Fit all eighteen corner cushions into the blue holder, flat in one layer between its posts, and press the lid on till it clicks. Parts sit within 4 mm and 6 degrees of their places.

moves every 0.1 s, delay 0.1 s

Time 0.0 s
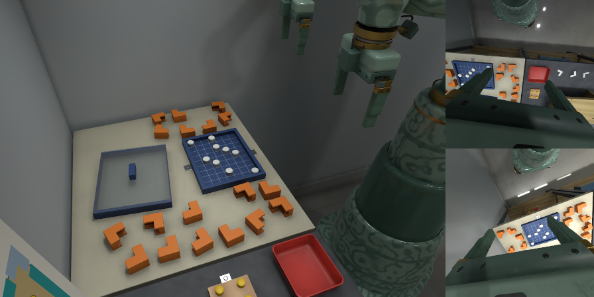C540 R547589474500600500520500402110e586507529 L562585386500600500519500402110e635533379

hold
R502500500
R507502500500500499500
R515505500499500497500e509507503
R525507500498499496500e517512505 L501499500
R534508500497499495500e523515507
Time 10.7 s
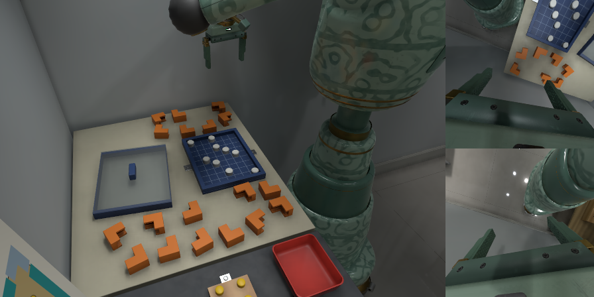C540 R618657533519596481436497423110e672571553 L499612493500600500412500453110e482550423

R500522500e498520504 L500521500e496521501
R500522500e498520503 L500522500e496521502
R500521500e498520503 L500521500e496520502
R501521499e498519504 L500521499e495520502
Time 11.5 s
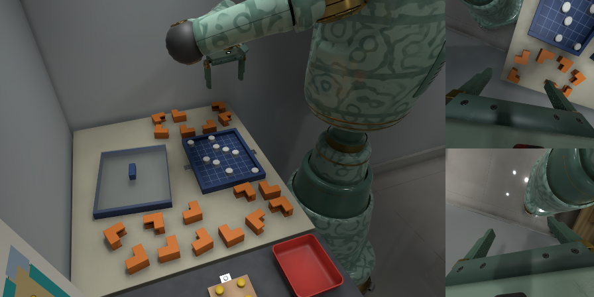C540 R618675533519596481436497423110e671588557 L499630493500600500412500453110e478567424

R500516500e498517506 L500516499e493516502
R500513500e498513506 L500512500e494512502
R500509500e498509505 L501509500e496508502
R500505500e498505503 L501505500e498503502
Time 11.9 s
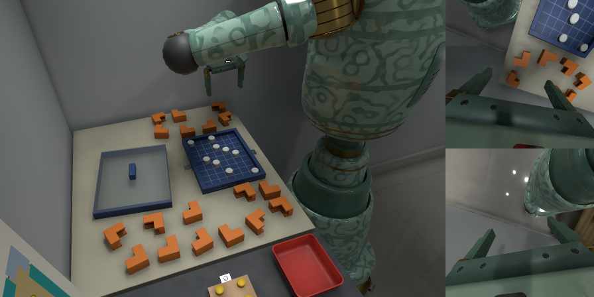C540 R618682533519596481436497423110e670594559 L499637493499600500412500453110e476574424

R500502500 Le499500501
hold
hold
hold
L500523499500500500460
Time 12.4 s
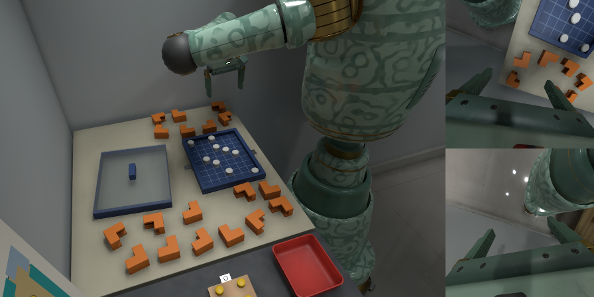C540 R618682533519596481436497423110e670595560 L499637493499600500412500453110e475574425

L500545497500500499460
L500549496500500499460
L499537497500500500487
L500521498
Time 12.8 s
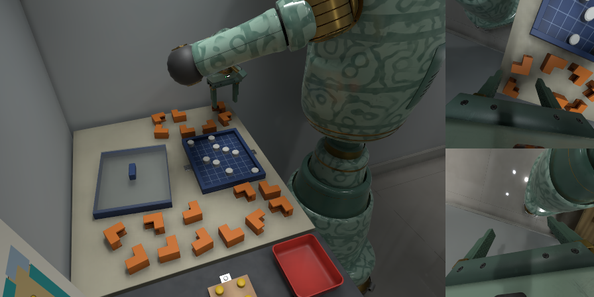C540 R618683533519596481436497423110e670596560 L499649493501600500412500453070e478582424

hold
hold
hold
hold
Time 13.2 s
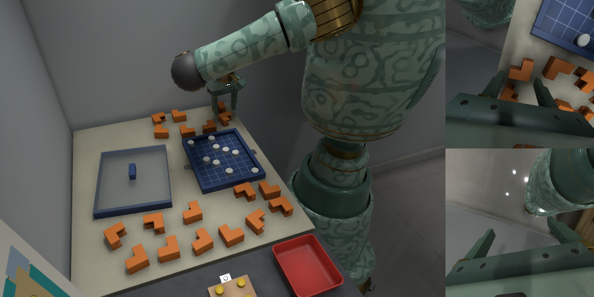C540 R618683533519596481436497423110e670596560 L499656492500600500412500453061e479585424

L501506500500499500500
L501512500500498500500
L501514500500498500500
L500512500
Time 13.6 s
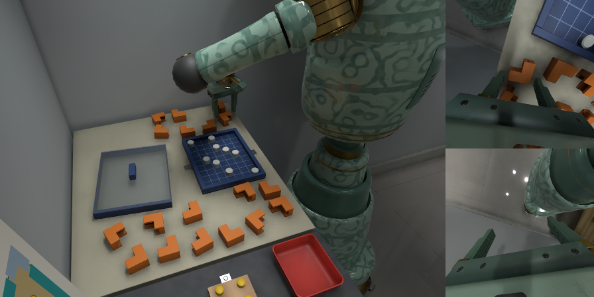C540 R618683533519596481436497423110e670596560 L499659492500600500412500452061e480586424

L500508499
hold
hold
L500499500500500500482
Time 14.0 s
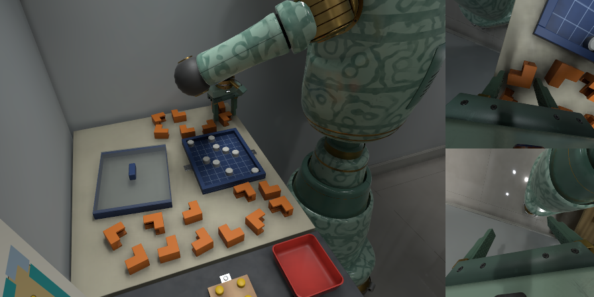C540 R618683533519596481436497423110e670596560 L499662492500600500413500451061e481588424

hold
hold
hold
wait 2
L500480500
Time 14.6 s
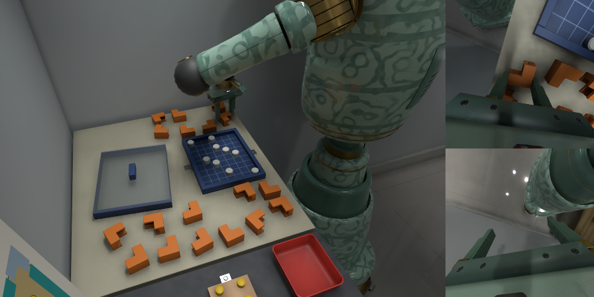C540 R618683533519596481436497423110e670596560 L499662492500600500413500451045e481588424

L500462499
L496467493500501500500
L492484485500502500500
L485492471500503500500
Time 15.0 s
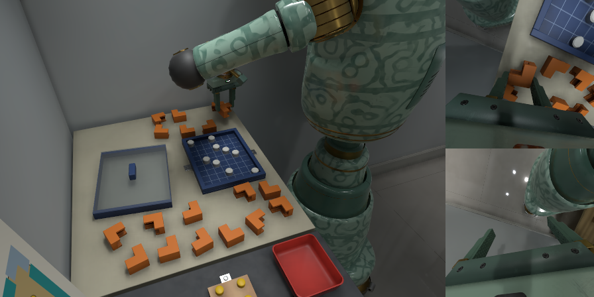C540 R618683533519596481436497423110e670596560 L498652491500600500413500451045e478582422

L478493459500503500500
L475495452500504500500
L474497450500505500500
L473500449500505500500
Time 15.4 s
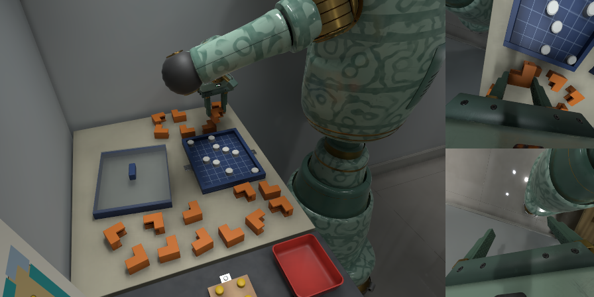C540 R618683533519596481436497423110e670596560 L491649478500600500411500455045e478577406

L473501450499505500500
L477503454499504500500
L480503462500503501500
L486504475500502501500
